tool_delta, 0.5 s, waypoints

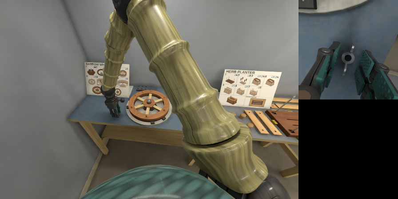R -256 627 522, 0 100 0, -11 0 -99, 36. Base. Head -24 43. Camera 646, 0 68 73, 100 0 0

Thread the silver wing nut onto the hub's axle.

R500500503500500500464
